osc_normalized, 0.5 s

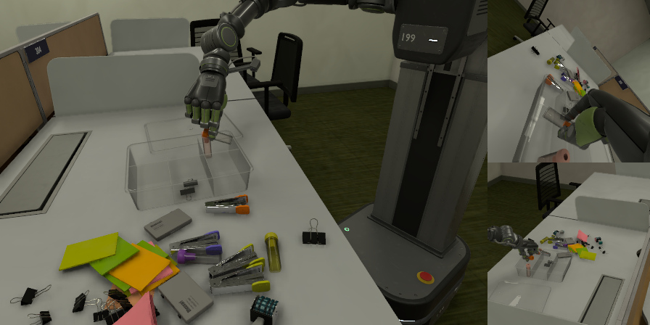R 567 -198 84, 16 2 -99, 70 70 13, 6, tips 16 35 113, 19 66 113, 6 50 65, -12 47 59, -26 45 54. Camera 912 377 381, -52 -70 -49, -79 61 -3

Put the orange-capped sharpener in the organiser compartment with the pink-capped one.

[0.002, 0.000, -0.274, 0.027, -0.009, -0.013, 1.00, 0.000, 0.000, 0.000, 0.000, 0.000, 0.000, 0.000, 0.000, 0.000, 0.000, 0.000, 0.000, 0.000, 0.000, 0.000]
